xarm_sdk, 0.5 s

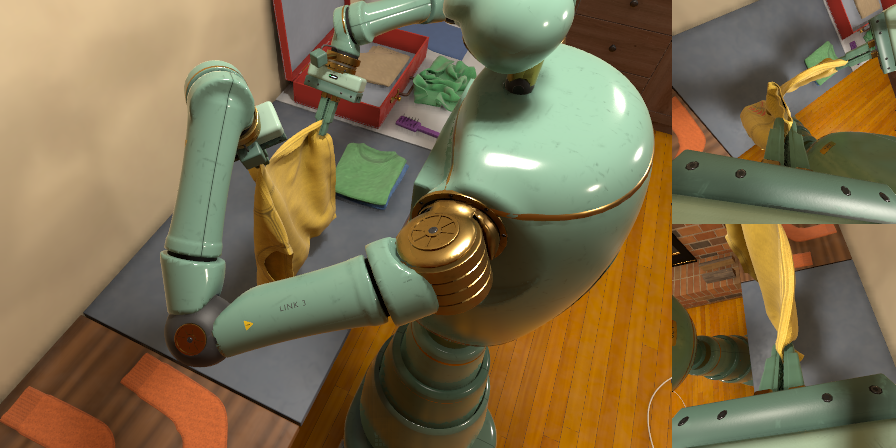R 380 -100 1166, 6 58 -81, 100 0 7, 3. L 373 128 1279, 9 -44 -89, -69 -67 26, 3. Base. Camera 0 624 1862, 27 -57 -78, -90 -44 1
right.set_servo_cartesian([380.2, -100.3, 1166.3, 175.2, -35.7, 92.8])
right.set_gripper_position(22)
left.set_servo_cartesian([372.9, 128.0, 1279.3, 164.1, -21.5, -39.9])
left.set_gripper_position(24)
base.move(0.0, 0.0, 0.0)

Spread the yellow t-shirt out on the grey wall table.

right.set_servo_cartesian([372.0, -120.5, 1200.3, 174.3, -23.9, 92.3])
right.set_gripper_position(41)
left.set_servo_cartesian([368.4, 155.0, 1265.7, 169.5, -26.6, -48.9])
left.set_gripper_position(46)
base.move(0.2, 0.0, 0.0)
